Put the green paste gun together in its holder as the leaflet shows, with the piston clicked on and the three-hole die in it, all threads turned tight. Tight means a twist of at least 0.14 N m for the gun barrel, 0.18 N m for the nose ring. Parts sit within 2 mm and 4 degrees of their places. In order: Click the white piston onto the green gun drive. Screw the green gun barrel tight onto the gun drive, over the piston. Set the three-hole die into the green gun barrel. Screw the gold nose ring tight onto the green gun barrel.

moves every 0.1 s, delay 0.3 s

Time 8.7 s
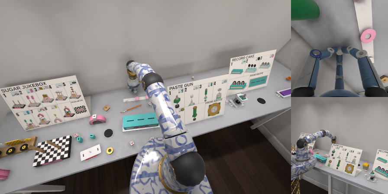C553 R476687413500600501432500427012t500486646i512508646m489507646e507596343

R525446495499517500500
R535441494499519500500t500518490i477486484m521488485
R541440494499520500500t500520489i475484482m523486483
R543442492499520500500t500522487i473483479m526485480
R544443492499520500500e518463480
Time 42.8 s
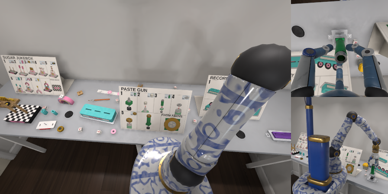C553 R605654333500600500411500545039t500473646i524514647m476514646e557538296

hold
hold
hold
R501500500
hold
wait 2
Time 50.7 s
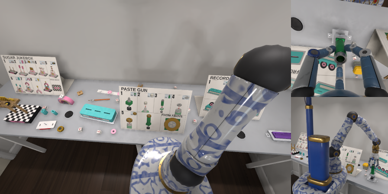C553 R606655333500600500415500553028t500482647i521511647m480512648e558538297

R500501500500560499500t500519490i473486484m526484484
R501500500500561499500
R501500500500561500500i474488485
R501500500499560500500
R502500500499559500500
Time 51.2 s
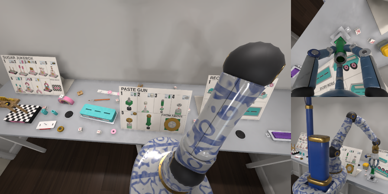C553 R605655333500600500497500600024t500483646i519509646m482512647e553539302

R502500500499560499500e488506515
R502500500500560499500i473490486
R503500499500560499500
R503500499500560499500
R503500499499560499500
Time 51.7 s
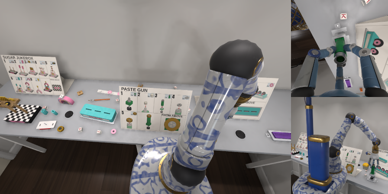C553 R605655333500600500586500550024t500483646i520508646m482511647e548541308

R503500498499560499500i472492485m524485485e486512519
R503500498499561499500
R503500498499561499500
R503501498499560499500i474491487m525487485
R503501497499560499500
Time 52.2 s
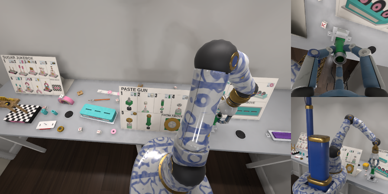C553 R605655333500600500585500448024t500482646i518509646m481509647e541546316

R502500497499560499500
R502501497499560499500i477490487m528489484e486520521
R501501497499560499500
R501501498500555499500
R501501498500536500500
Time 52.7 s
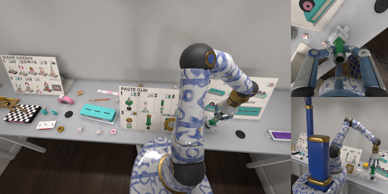C553 R605655333500600500494500400024t500482646i516510646m479508647e535554326

hold
R501500498499503500500
Ri478488486m529489484
hold
Rt500514493i483490491m522491489
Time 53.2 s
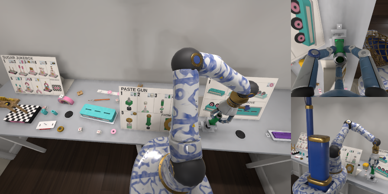C553 R605655333500600500444500417024t500482646i516510647m479509647e532559330

Rt500505498i494497497m508497497
R500498498500497500500t500499500i500501500m499500500
R500498498500494500500t500499500i501501500m499501500
R500498499500488500500t500499500i501501500m499501500
R500499499499470500500t500499500i502501500m500501500
R500500499500451500500t500495499i505503499m497503499e508486488
R500500500500441501500t500493499i506503500m497505499
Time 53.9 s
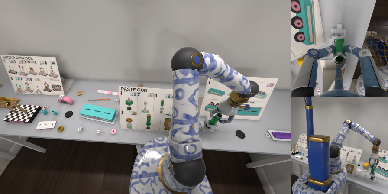C553 R605655333500600500451500413029t500479647i518511647m476510648e532558329

R499499500500440501500t500493499m499505499
R500499500500440500500t500496500i502501500m501502499
R500500500500439500500t500500501i501500500m502500500
R500500500500439501500m502499500
R499499500500440501500
